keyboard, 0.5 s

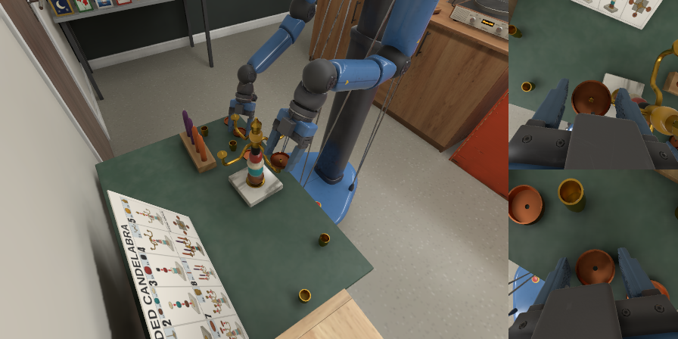R -60 758 838, -16 88 -44, -94 0 33, 68. L 68 525 474, -35 88 -31, -66 0 75, 68. Base. Camera 1519, 0 77 64, 100 0 0

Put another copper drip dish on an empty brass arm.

R> f1 x21
